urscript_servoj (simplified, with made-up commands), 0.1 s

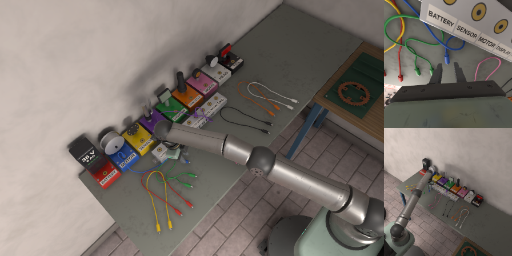R joints -16 73 12 27 -13 95 -6, 687 213 49, -22 -12 -97, 47 -88 0, 28. Torso joints 514. Camera 277 479 1117, 39 -32 -86, -72 -69 -7
servoj([-0.2840, 1.2797, 0.2107, 0.4658, -0.2336, 1.6558, -0.1103])
rq_move(190)
set_torso([0.514])

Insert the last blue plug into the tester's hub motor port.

servoj([-0.2829, 1.2845, 0.2108, 0.4623, -0.2233, 1.6521, -0.0708])
